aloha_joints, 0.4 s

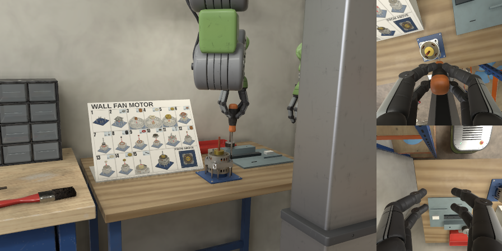R joints 29 -16 88 36 53 -139 -66, 457 -403 206, 0 0 -100, 0 100 0, 48, tips 19 -32 146, 18 32 147, -18 32 147, -18 -32 147. L joints -36 14 79 10 133 130 -116, 495 -105 239, 0 0 -100, -26 -97 0, 8, tips 19 13 146, 18 -11 146, -18 -11 146, -18 12 146. Torso joints 841. Base. Camera -519 538 423, 89 -41 -19, -42 -91 1
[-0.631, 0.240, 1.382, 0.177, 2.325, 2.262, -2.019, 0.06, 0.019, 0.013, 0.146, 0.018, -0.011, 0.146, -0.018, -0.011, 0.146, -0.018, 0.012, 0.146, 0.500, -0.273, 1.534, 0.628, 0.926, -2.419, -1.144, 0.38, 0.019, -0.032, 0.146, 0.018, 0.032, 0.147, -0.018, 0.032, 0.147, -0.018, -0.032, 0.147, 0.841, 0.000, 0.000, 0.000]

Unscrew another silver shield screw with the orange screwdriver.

[-0.631, 0.232, 1.343, 0.236, 2.312, 2.284, -1.954, 0.00, 0.018, 0.003, 0.142, 0.020, 0.007, 0.138, -0.016, 0.006, 0.139, -0.016, -0.009, 0.137, 0.499, -0.272, 1.553, 0.603, 0.918, -2.409, -1.151, 0.38, 0.019, -0.032, 0.146, 0.018, 0.032, 0.147, -0.018, 0.031, 0.147, -0.018, -0.032, 0.147, 0.838, 0.000, 0.000, 0.000]
